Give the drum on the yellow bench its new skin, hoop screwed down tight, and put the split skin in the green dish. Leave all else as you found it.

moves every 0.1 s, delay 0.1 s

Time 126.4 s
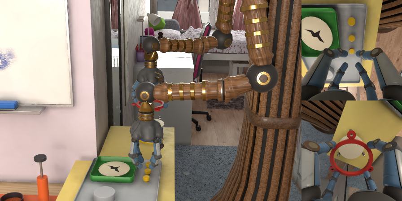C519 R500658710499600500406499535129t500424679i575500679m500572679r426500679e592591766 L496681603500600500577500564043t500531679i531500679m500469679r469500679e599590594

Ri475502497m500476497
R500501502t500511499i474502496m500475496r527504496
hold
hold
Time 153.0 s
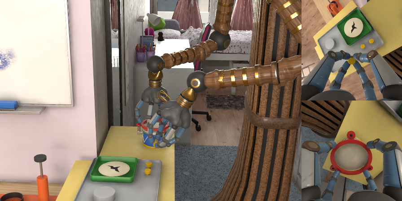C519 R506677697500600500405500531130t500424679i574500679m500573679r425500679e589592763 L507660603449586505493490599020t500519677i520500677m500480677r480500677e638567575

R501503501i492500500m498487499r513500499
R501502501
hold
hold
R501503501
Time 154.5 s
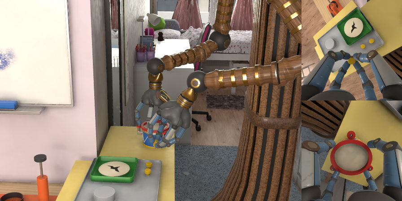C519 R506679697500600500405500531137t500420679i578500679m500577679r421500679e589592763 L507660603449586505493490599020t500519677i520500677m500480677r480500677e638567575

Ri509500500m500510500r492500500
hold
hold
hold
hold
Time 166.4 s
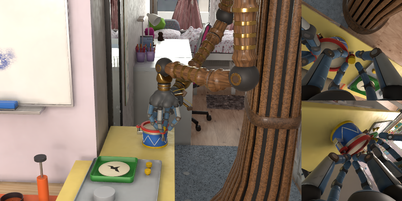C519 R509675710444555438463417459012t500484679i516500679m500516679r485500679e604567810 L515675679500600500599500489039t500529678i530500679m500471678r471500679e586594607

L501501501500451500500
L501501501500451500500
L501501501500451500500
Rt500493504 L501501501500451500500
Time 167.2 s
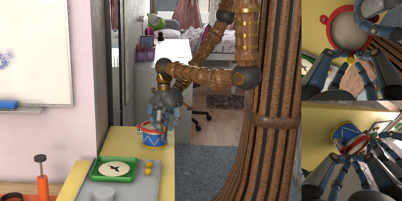C519 R509675710444555438463417459011t500485679i516500679m500516679r485500679e604567810 L515675679500600500516500599036t500527679i528500679m500472678r473500679e589594611

L501501501500466500500t500495498i492500497m500508497r508500496e508498495
L501501502500486500500t500499500i498500500m500502500r503500500
Lt500497501i501500501m500503501r504500501
Li502500501r501500502
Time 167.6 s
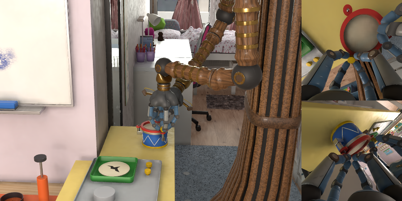C519 R509675710444555438463417459011t500485679i516500679m500516679r485500679e604567810 L515676679500600500485500599026t500523678i524500679m500477678r479500679e589594611

Lt500496500m500504500r502500500
Lt500495496i489500495m500509495r509500495
L501501501500515500500t500492495i484500493m500514492r514500492
L501501501500536500500t500492495i485500493
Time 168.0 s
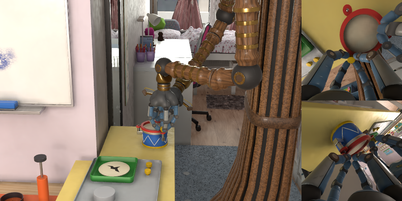C519 R509675710444555438463417459011t500485679i516500679m500516679r485500679e604567810 L515676679500600500495500600021t500520678i522500678m500480678r482501678e589594611

L501501501500547500500t500489494i483500492m500516491r516499491
L501500502500549500500t500487493i481500490m501519489r519498489
L500500502500549500500t500485491i478501487m501522486r522498486
L500500502500549500500t500485491i477501486m502523485r523498485
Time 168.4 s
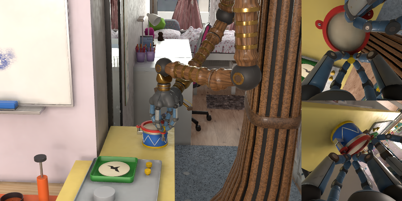C519 R509675710444555438463417459011t500485679i516500679m500516679r485500679e604567810 L515676679500600500563500578020t500519678i521499678m499480678r482501678e588594610

Rt500492503 L501501501500548500500
L501501502500548500500m502523486r523498486
L501501502500547500500
L501501502500547500500e501499487
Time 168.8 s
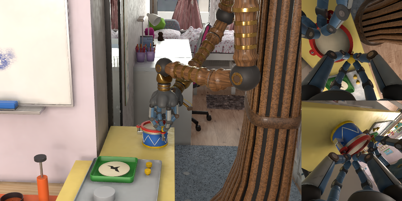C519 R509675710444555438463417459012t500484678i516500679m500516679r485500679e604567810 L515676679500600500599500516019t500519677i521500677m499480677r482501677e587594608

L501501502500548500500
L500500502500548500500
L501501502500547500500
L501501502500547500500
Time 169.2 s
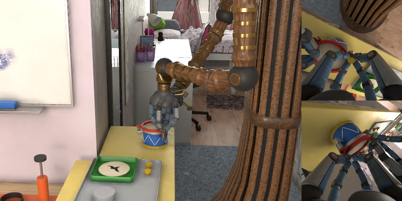C519 R509675710444556438463417459012t500484678i516500679m500516679r485500679e604567810 L515676679500600500584501446019t500519677i521500677m499480677r482501677e585594606

L501501502500547500500
L501501502500547500500
L501501502500548500500
L501501501500549500500
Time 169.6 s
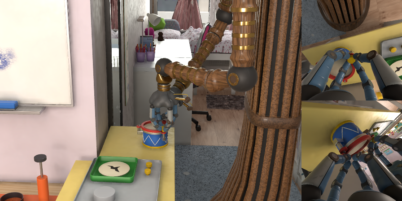C519 R509675710444555438463417459012t500484678i516500679m500516679r485500679e604567810 L515676679500600501527501404019t500519677i521500677m499480677r482501677e583594605

Rt500493504 L501500501500550500500e498498485
L501500501500550500500
L501501501500550500500i476502486m502523486
L501501500500549500500
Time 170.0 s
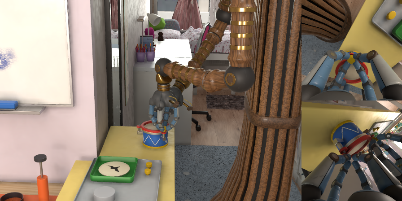C519 R509675710444555438463417459011t500485679i516500679m500516679r485500679e604567810 L515676680501600500453501412019t500519677i521500677m499480678r482501677e580594603

Rt500493503 L501500501500549501500
L501500501500550501500
L501500500500550500500
L501500500500549500500
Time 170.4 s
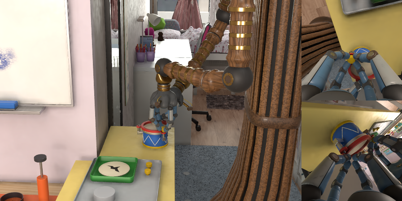C519 R509675710444555438463417459011t500485679i516500679m500516679r485500679e604567810 L515676680500600500405500469019t500519677i521500677m499480678r482501677e579594602

L501500500500548500500t499488493i480502489m502520489r519497489e495498482
L501500500500532500500t500495498i491501496m501509496r508499496
L500500500500509500500t500501500i501500500m500499500r499500500
L500500501500482500500
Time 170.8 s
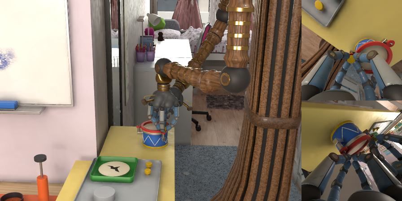C519 R509675710444555438463417459011t500485679i516500679m500516679r485500679e604567810 L515676679501600500401501514021t500520678i522500678m499479678r481501678e576594600

L501501501500462500500t500501499i501500499m500498499r499500499
L501501501500452500500t500502499i502500499m500498499r498500499
L501501501500450500500t500504500i504499500m500496500r495500500
L501501501499451500500t500507501i507499501m500494501r491500501
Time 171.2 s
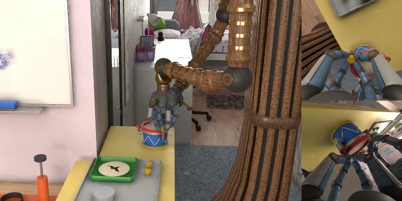C519 R509675710444555438463417459011t500485679i516500679m500516679r485500679e604567810 L515676679500600501413501450027t500523677i525500677m500477677r478500677e579594602

L501501501499451500500i505500501m500494501
L501501501500451500500t500504501
L501501501500451500500
L501501501500450500500
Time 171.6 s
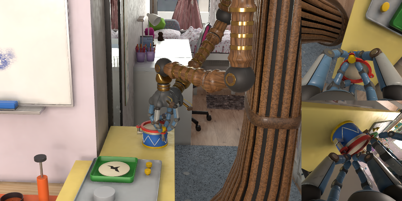C519 R509675710444555438463417459011t500485679i516500679m500516679r485500679e604567810 L515676679500600501470501404039t500529679i529500678m500471678r471500679e582594604

Rt500493502 L501501502500450500500e507498493
L501501501500451500500
L501501501500451500500
Rt500493503 L501501501500451500500
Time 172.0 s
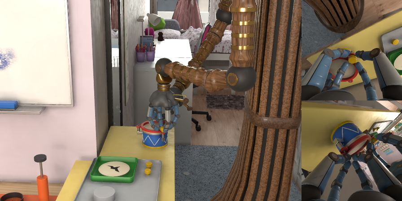C519 R509675710444555438463417459012t500484678i516500679m500516679r485500679e604567810 L515676679500600501545501410039t500529679i530500678m500471678r471500679e583594605

L501501501500451500500
L501501501500451499500
Rt500493504 L501501501500451499500
L501501501500451500500
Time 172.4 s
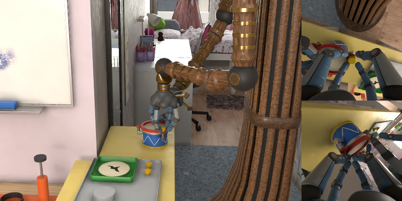C519 R509675710444555438463417459012t500484678i516500679m500516679r485500679e604567810 L515676679500600500594500465039t500529679i530500678m500471679r471500679e585594607

L501501501500451500500
L501501501500451500500
L500501502500451500500e508499495
L500501502500451500500
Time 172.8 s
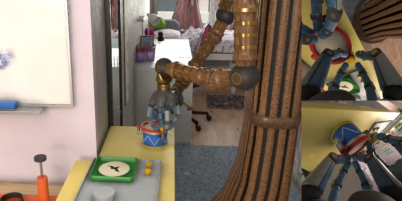C519 R509675710444555438463417459012t500484679i516500679m500516679r485500679e604567810 L515676679500600500592500539039t500529679i530500678m500471679r471500679e587594609

L501501501500451500500
L501501501500450500500
Rt500493503 L502501502500450500500t500499500
L501501501500451500500t500494500i495500500m500505500r506500500
